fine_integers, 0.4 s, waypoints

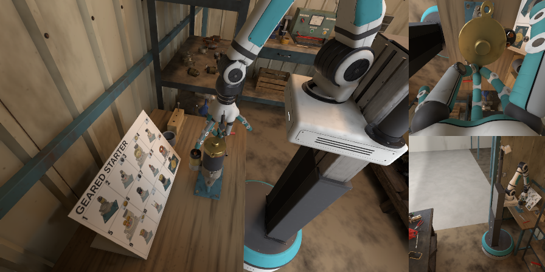R 371 148 1020, 0 -1 -100, 69 -72 0, 4, tips 0 -8 146, 109 -35 131, 12 7 143, -4 7 141, -112 -36 129. Camera 325 664 1498, 14 -70 -70, -96 -27 8
37087,14751,102048,29099,11678,-65,395,0,-828,14611,10911,-3512,13099,1173,671,14347,-435,687,14081,-11209,-3585,12931

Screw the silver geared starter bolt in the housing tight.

37206,14857,101968,31351,-1467,93,0,0,208,14021,11151,-3587,12871,109,210,13846,7,97,13644,-11202,-3580,12941
